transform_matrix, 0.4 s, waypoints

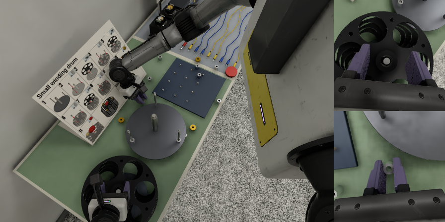R 370 -277 33, -44 23 -87, 47 88 0, 17. L 407 127 175, 4 -71 -71, -100 -4 -1, 64. Base. Camera 243 225 880, 1 -46 -89, -100 -1 -1
right matrix: -0.764 0.474 -0.438 0.370 0.414 0.880 0.232 -0.277 0.496 -0.004 -0.869 0.033; gripper: 0.017
left matrix: 0.026 -0.999 0.035 0.407 -0.707 -0.043 -0.706 0.127 0.707 -0.007 -0.707 0.175; gripper: 0.064
base: 0.000 0.000 0.000

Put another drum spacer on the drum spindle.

right matrix: -0.636 0.680 -0.366 0.309 0.587 0.733 0.342 -0.239 0.501 0.003 -0.865 0.174; gripper: 0.000
left matrix: 0.026 -0.999 0.036 0.407 -0.707 -0.043 -0.706 0.126 0.707 -0.007 -0.707 0.175
